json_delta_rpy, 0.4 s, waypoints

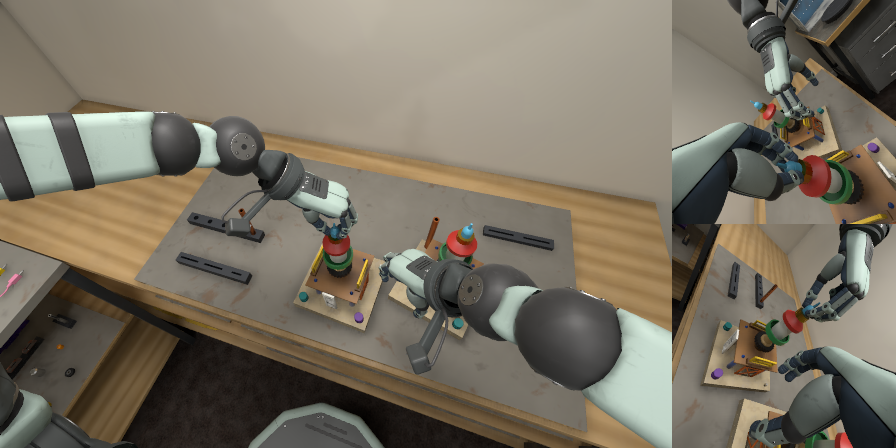R 412 -95 204, 0 0 -100, 65 76 0, 59, tips 12 4 104, 20 75 105, 5 75 105, -8 34 56. L 466 35 248, 5 -4 -100, -24 97 -5, 7, tips 13 -32 104, 20 -51 105, 5 -51 105, -8 -37 46. Base. Camera 219 -87 675, 50 23 -83, 32 -94 -7

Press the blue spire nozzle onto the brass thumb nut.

{"right": {"position": {"x": 0.0, "y": -0.1, "z": 0.1}, "thumb": {"thumb_x": 0.0, "thumb_y": 0.1, "thumb_z": 0.0}, "index": {"index_x": 0.0, "index_y": 0.2, "index_z": 0.0}, "middle": {"middle_x": -0.1, "middle_y": -0.3, "middle_z": 0.0}, "ring": {"ring_x": 0.0, "ring_y": 0.0, "ring_z": -0.4}}, "left": {"position": {"x": 0.3, "y": 0.3, "z": 3.3}, "grip": 0.00, "thumb": {"thumb_x": 1.1, "thumb_y": -15.8, "thumb_z": -5.9}, "index": {"index_x": -2.0, "index_y": 10.0, "index_z": -3.0}, "middle": {"middle_x": 0.0, "middle_y": 9.7, "middle_z": -4.6}, "ring": {"ring_x": 0.0, "ring_y": 0.0, "ring_z": -0.1}}, "base": {"forward": 0.0, "left": 0.1, "turn_left": 0.0}}
